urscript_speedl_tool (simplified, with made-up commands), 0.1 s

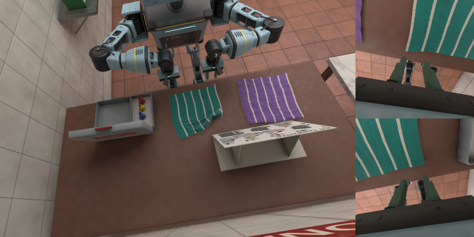R -142 911 659, 0 100 0, -99 0 -15, 36. L 93 913 696, 0 100 0, -99 0 -14, 37. Base. Camera 1816, -10 90 43, 99 11 0

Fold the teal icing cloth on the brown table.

right: speedl(in_tool([0.047, 0.018, 0.137, 0.00, 0.02, -0.05]), a=5)
right: rq_move(173)
left: speedl(in_tool([0.033, 0.007, 0.140, 0.00, 0.01, -0.09]), a=5)
left: rq_move(170)
set_base([0.000, 0.000, 0.00])
